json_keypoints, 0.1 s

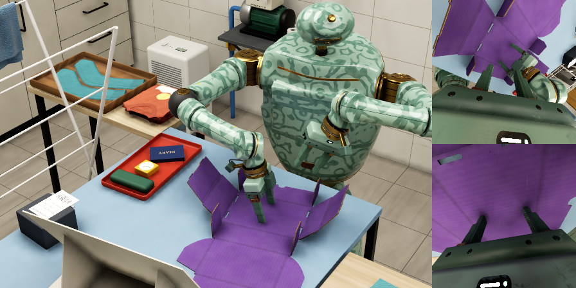R 523 -21 17, -1 25 -97, -100 -5 0, 80. L 506 86 182, 12 -44 -89, 42 -79 45, 45. Base. Camera 1925 470 1186, -77 -35 -54, -40 92 -2
{"right": {"points": [524.0, -51.1, 132.9, 572.5, -18.1, 16.9, 472.7, -23.1, 16.8]}, "left": {"points": [491.4, 138.8, 288.5, 519.6, 60.1, 196.5, 492.0, 111.2, 167.2]}, "base": [0.0, 0.0, 0.000]}

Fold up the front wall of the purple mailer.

{"right": {"points": [523.5, -50.6, 126.5, 572.3, -17.5, 10.7, 472.4, -22.5, 10.4]}, "left": {"points": [476.5, 123.5, 283.4, 514.8, 64.8, 180.7, 469.6, 107.1, 160.3]}}
